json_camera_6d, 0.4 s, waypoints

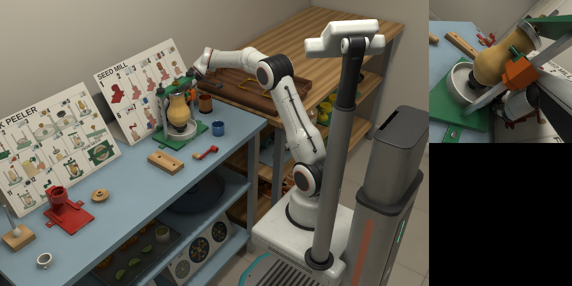R -190 -106 1753, -34 79 51, -73 12 -67, 4, tips 22 48 176, 23 85 178, 10 62 91, -14 58 80, -31 59 73. Base. Camera 985, -4 -80 -59
{"arm": {"position": [-0.190, -0.106, 1.753], "rotation": [0.587, 0.605, -0.538, -0.735, 0.118, -0.668], "gripper": 0.004, "thumb": [0.022, 0.048, 0.176], "index": [0.023, 0.085, 0.178], "middle": [0.010, 0.062, 0.091], "ring": [-0.014, 0.058, 0.080], "little": [-0.031, 0.059, 0.073]}, "base": [0.000, 0.000, 0.000]}

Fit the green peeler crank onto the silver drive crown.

{"arm": {"position": [-0.188, -0.120, 1.750], "rotation": [0.587, 0.606, -0.538, -0.735, 0.119, -0.668], "gripper": 0.000, "thumb": [0.024, 0.065, 0.171], "index": [0.025, 0.069, 0.173], "middle": [0.010, 0.064, 0.089], "ring": [-0.014, 0.062, 0.079], "little": [-0.031, 0.060, 0.072]}, "base": [0.000, 0.000, 0.000]}
